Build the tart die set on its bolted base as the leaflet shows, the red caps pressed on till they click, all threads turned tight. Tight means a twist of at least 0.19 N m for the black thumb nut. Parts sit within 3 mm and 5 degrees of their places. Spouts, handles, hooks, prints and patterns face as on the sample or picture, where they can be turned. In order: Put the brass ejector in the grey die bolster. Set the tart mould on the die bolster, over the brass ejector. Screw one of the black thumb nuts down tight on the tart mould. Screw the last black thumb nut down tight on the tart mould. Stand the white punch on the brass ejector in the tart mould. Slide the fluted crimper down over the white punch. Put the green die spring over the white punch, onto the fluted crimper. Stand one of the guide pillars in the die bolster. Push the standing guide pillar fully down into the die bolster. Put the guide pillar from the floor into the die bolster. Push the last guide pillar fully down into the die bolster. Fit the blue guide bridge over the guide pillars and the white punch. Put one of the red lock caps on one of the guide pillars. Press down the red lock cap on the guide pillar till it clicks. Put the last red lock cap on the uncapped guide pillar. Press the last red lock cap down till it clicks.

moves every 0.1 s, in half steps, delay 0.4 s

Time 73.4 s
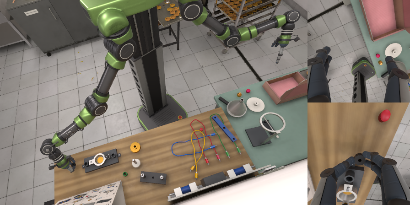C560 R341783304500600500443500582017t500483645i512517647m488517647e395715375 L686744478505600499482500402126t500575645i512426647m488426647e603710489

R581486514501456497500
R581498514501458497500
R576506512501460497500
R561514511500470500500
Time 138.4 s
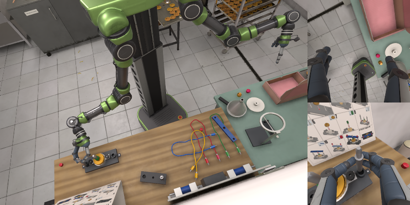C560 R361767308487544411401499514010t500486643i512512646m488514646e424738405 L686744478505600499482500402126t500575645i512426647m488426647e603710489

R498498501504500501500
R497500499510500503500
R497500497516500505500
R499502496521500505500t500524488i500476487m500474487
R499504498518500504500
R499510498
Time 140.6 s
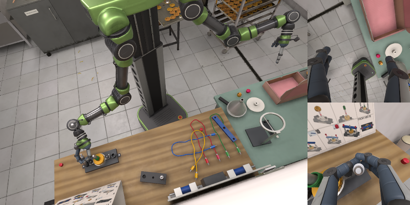C560 R361775307485554417401494514000t500499638i512501641m488504641e423738403 L686744478505600499482500402126t500575645i512426647m488426647e603710489

Rt500494506i500503504m500502504
Rt500500502m500499501
Rt500504498i500498499m500497498
Rt500516491i500488494m500487493
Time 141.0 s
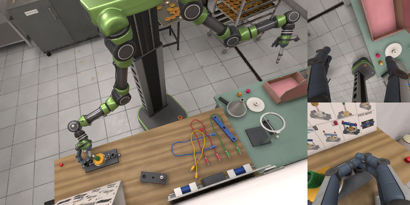C560 R361778307485554417401494514000t500498640i512501642m488503643e423738403 L686744478505600499482500402126t500575645i512426647m488426647e603710489

Rt500525484i500480489m500479489
Rt500525483i500479488m500479488
Rt500518489i500485492m500485492
Rt500509495i500491496m500491496
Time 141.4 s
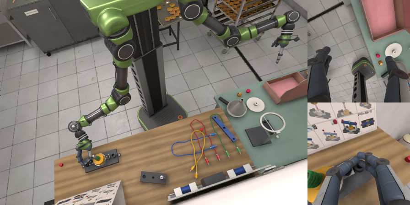C560 R361778307485554417401494514000t500493645i512504646m488505646e423738403 L686744478505600499482500402126t500575645i512426647m488426647e603710489

Rt500503498i500496498m500496498
Rt500497501i500501500m500501500
Rt500495502i500503501m500503501
Ri500503501m500503501
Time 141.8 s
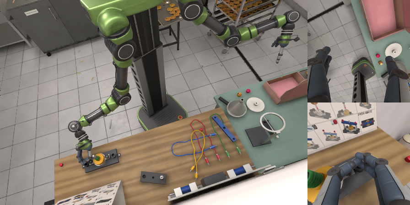C560 R361778307485554417401494514000t500500641i512500644m488500644e423738403 L686744478505600499482500402126t500575645i512426647m488426647e603710489

hold
Rm500502501
hold
hold
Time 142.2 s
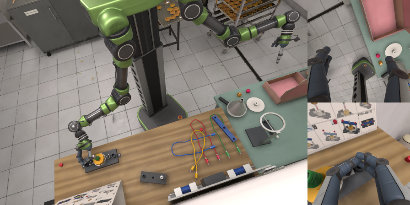C560 R361778307485554417401494514000t500496642i512502645m488502645e423738403 L686744478505600499482500402126t500575645i512426647m488426647e603710489

R498488501
R498472501
R498440501
R499408503
R505382502497498499500t500497501i500503501m500503501
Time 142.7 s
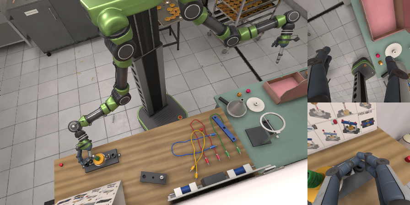C560 R361778307485554417401494514000t500495643i512504646m488503646e423738403 L686744478505600499482500402126t500575645i512426647m488426647e603710489

R512372504496498499500t500489501i500511501m500511501
R531386504494496500500t500483502i500518501m500518501
R553410505494496500500t500484501i500517500m500517500
R584446503493496498500
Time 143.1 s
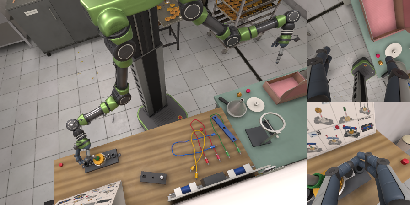C560 R361770307485554417401494514000t500494643i512504646m488504646e424738403 L686744478505600499482500402126t500575645i512426647m488426647e603710489

R609476498493494498500t500496500
R628502496493494498500i500502500
R633516494493494498500m500501500
R633526494493494498500m500499500
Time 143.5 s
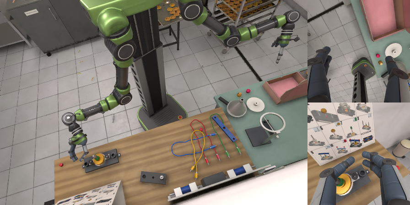C560 R365751308486552416401495513022t500479645i512519647m488519647e425738404 L686744478505600499482500402126t500575645i512426647m488426647e603710489

R633530492491494499500m500499500
R633534492491494499500
R632534490491494499500
R632534490493494498500
